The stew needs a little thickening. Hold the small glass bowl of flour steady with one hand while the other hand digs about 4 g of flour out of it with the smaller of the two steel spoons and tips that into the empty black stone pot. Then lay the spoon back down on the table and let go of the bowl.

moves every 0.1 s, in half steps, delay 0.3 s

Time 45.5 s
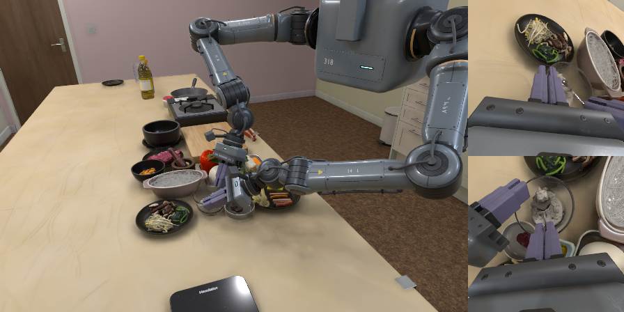C526 R485629456466585460431506572006e473527536 L475632436413549507492472596005e599582390

R516482515482500519500
R517480508483498515500e501494483
R512482507486498512500e502528504
R504488511491502508500e506534515
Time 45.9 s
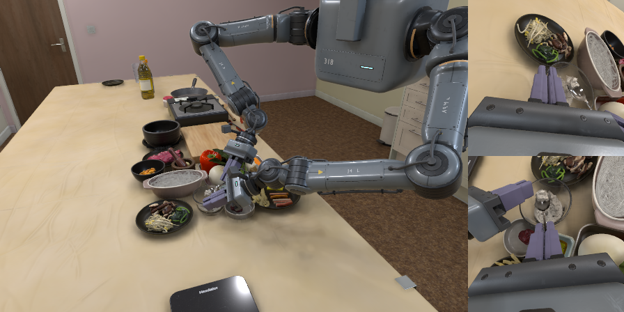C526 R489627460452569446430507571006e472530543 L475632436413549507491472596005e599582390

R498492506496502505500e502518504
Re501502498
hold
hold
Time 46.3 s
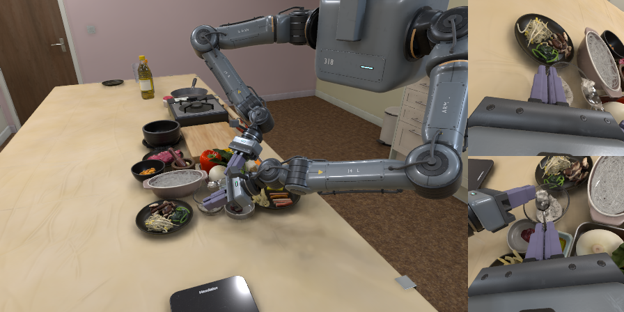C526 R491624463447562442430507571006e473533544 L475632436413549507491472596006e599582390

hold
hold
hold
R499484520500504500500e502506527
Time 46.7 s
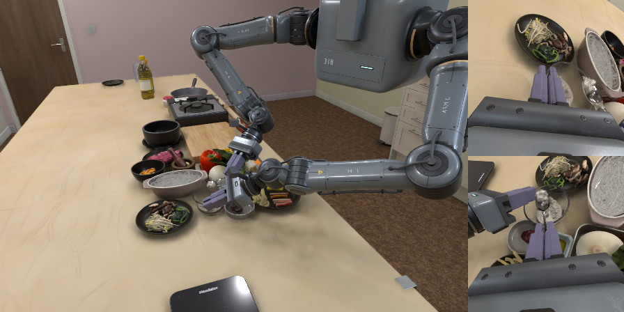C526 R491623462447561441430507571006e473534544 L475632436413549507491472596006e599582390

R502468542500508500500e504518552
R501460557498512499500e508528560
R496458563497514500500e512536553
R484458564499514502500e513530554
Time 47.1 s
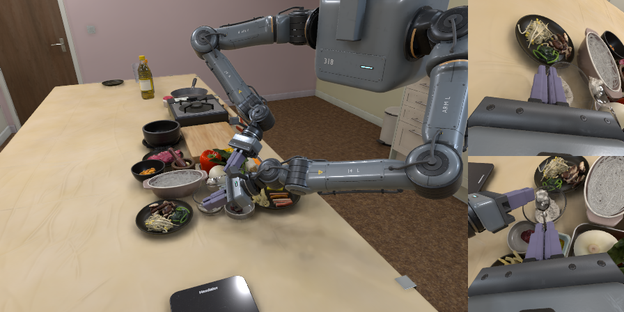C526 R491621465446561442431507572006e473534546 L475632436413549506491472596006e599582390

R470462566500516503500e518520573
R453472562499516502500e530490613
R440482559500516500500e546468641
R436490551500514500500e556462629
